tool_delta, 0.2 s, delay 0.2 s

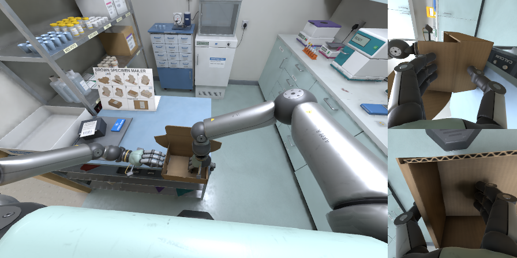R 42 685 268, 5 100 -1, -99 5 10, 90, tips 0 -54 145, 23 53 147, 0 53 147, -23 53 147. L -169 618 271, 96 25 -10, -25 97 2, 61, tips 0 40 145, 23 -40 147, 0 -39 147, -23 -39 147. Base. Head 5 52. Camera 1548, 0 79 62, 100 0 0

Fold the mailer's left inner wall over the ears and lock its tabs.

R500501509504501500503t500500500i500505500m500503500r500508500 L499499509472500500501t500500500i500501499m500500500 B500500500 E499500
